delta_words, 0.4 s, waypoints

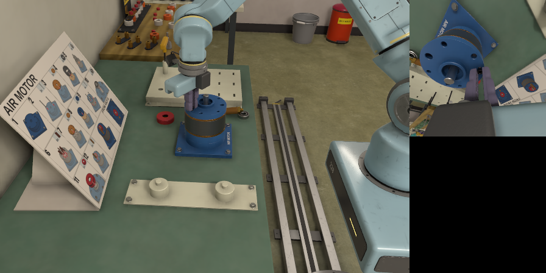R -21 460 788, 0 100 0, -63 0 -77, 8. Base. Camera 574, 1 58 81, 100 -2 0

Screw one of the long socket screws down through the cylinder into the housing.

R right 2 down 1 near 2 cw 50 close 7 B500500500
